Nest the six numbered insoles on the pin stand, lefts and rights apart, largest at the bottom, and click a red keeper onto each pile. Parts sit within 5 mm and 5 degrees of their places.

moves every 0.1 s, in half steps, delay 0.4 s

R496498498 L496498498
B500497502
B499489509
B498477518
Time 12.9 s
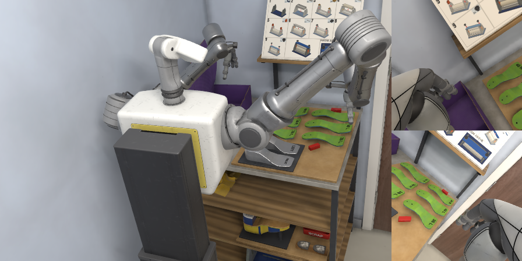C532 R613710586500600500536500593104t509490633i525612635m507613635r489613631e588603496 L511695678500600500464500407103t509510633i525388635m506387635r489387631e435703645

B497465526
B496456532
B496449538
B496444542
B496442544
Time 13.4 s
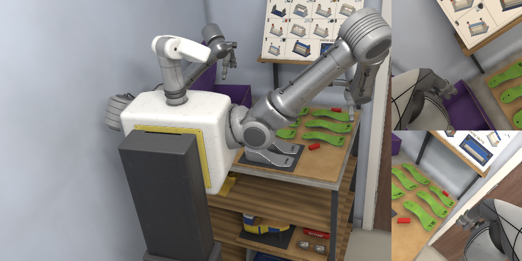C532 R615709589500600500532500595104t509490633i525612635m507613635r489613631e593603497 L509695677500600500468500405103t509510633i525388635m506387635r489387631e436703642

B496442544
R496496498 B496445543
B496449539
B496456533
B497465526
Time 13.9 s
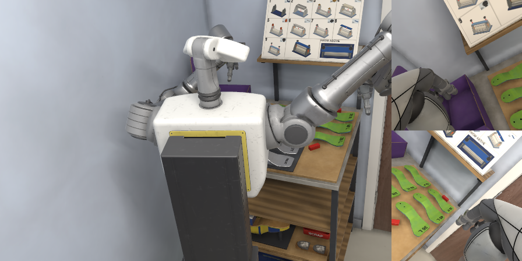C532 R631710600500600500518500598104t509490633i525612635m507613635r489613631e620603506 L513695671500600500482500402103t509510633i525388635m506387635r489387631e444703627

B498476518
B499488510
B499496505
B497498508
B494496516
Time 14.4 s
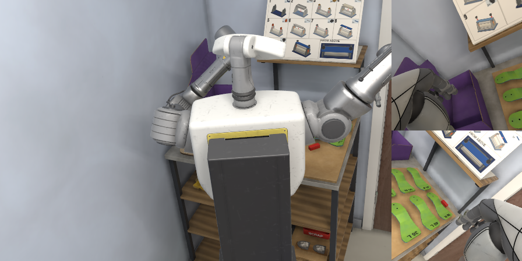C532 R641710611500600500505500600104t509490633i525612635m507613635r489613631e643603517 L515695667500600500495500400103t509510633i525388635m506387635r489387631e452703614

B491493525
B488490533
B486488541
B483486548
B481484555
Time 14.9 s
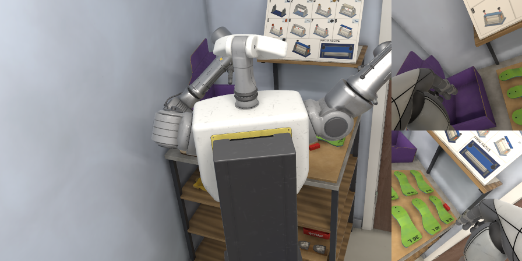C532 R638710615500600500501500600104t509490633i525612635m507613635r489613631e646603521 L510696666500600500499500400103t509510633i525388635m506387635r489387631e452703610

B479482562
B478480567
B476478572
B474477576
B473476579
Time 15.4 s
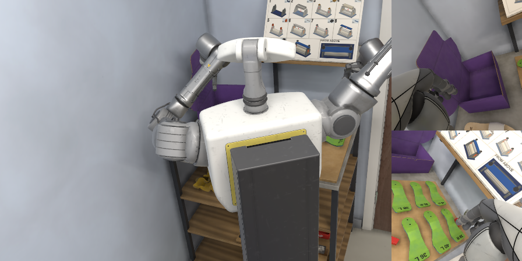C532 R624710625500600500484500599104t509490633i525612635m507613635r489613631e648603533 L489695653500600500516500401103t509510633i525388635m506387635r489387631e442703590

B473475582
B473475583
B472475584
B472475584
B472475583
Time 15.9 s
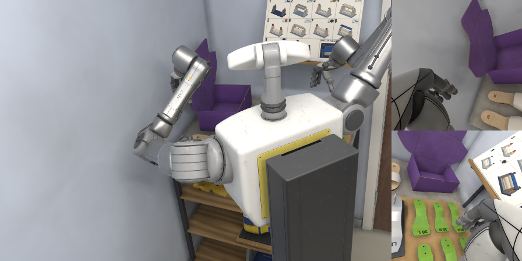C532 R597710637500600500457500590104t509490633i525612635m507613635r489613631e646603555 L460695626500600500543500410103t509510633i525388635m506387635r489387631e432703554

B473475581
B474476578
B475478574
B476479570
B478480565
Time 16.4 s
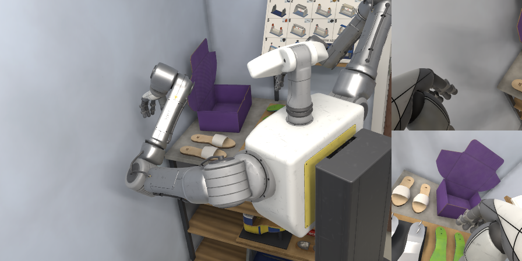C532 R565710641500600500431500573104t509490633i525612635m507613635r489613631e636603577 L437695588500600500569500427103t509510633i525388635m506387635r489387631e433703511

B480482559
B482485553
B484487546
B487489538
B490491531
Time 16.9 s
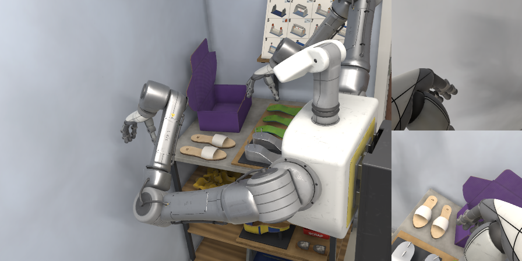C532 R538710636500600500415500552104t509490633i525612635m507613635r489613631e623603594 L428695552500600500585500448103t509510633i525388635m506387635r489387631e445703475

B492494523
B495496514
hold
hold
hold
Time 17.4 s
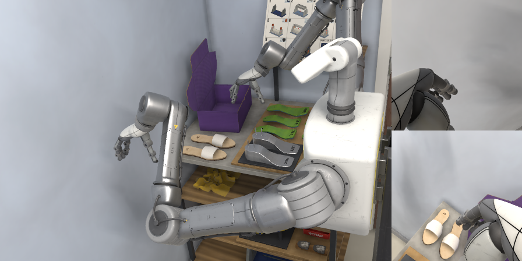C532 R523710631500600500408500539104t509490633i525612635m507613635r489613631e612603602 L427695531500600500592500461103t509510633i525388635m506387635r489387631e457703456

hold
hold
hold
R512504503500504500500t500503501i500497501m500497500r500497500
R526514511500508500500t501507501i500493501m500493500r500493500
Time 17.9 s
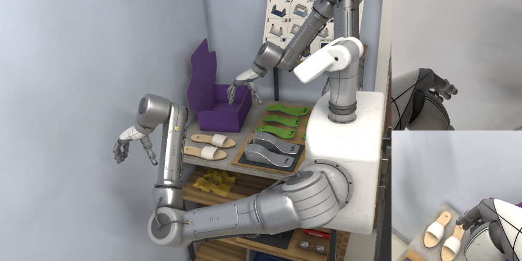C532 R521710630500600500407500538104t509490633i525612635m507613635r489613631e611603603 L427696529500600500593500462103t509510633i525388635m506387635r489387631e459703453

R544530523501516498500t501510500i500490500m500490500r500490500
R564542534501524498500t502510500i500490500m500489500r500489500
R570546539501532498500t502509499i500491499m500489500r500489500
R572546540503536497500t501509500i500491500m500490500r500490500
R569544536503536497500t500514500m500496500r500495500
